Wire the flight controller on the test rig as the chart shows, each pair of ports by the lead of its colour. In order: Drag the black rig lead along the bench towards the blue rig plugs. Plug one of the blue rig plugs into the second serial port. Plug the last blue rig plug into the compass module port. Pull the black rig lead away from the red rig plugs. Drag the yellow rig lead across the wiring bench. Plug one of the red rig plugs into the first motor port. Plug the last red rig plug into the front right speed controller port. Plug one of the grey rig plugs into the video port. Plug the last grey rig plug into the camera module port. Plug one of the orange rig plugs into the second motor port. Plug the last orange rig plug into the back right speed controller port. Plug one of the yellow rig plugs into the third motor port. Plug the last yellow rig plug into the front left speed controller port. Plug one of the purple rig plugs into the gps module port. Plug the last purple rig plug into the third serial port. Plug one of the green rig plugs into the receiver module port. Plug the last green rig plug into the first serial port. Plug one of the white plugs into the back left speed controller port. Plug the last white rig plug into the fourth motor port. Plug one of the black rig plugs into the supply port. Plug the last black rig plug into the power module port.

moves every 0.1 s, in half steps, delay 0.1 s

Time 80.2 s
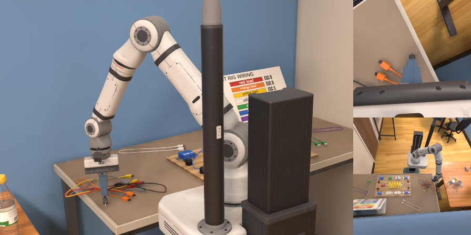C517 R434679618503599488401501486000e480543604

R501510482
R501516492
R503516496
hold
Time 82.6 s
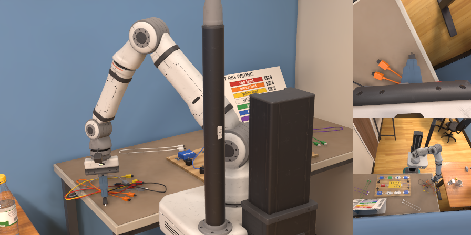C517 R433681620503599487401501485000e478545605

R498506502
hold
hold
R498498500500500500526
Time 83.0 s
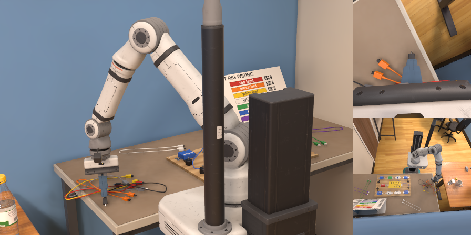C517 R433681620503599487401501485000e479545605

R500490498
R501486492
R502488486
hold
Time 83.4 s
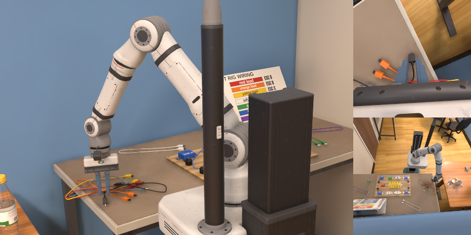C517 R433679619503599487401501485020e480543605

hold
hold
R504502488500500500474
R506502479
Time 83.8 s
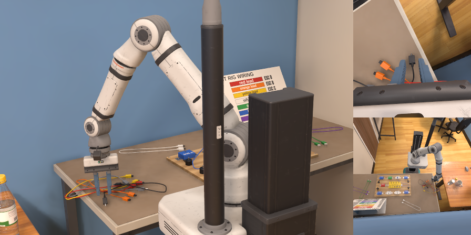C517 R433678618503599487401501485026e480543604

R505500483
hold
hold
hold
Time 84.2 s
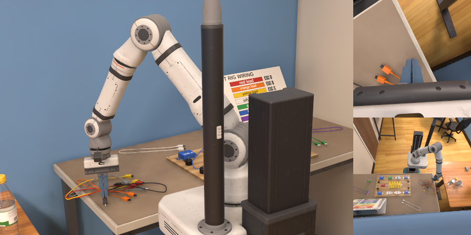C517 R434678616503599487401501485000e480542602

hold
hold
R497508504
R496514510
R496514512
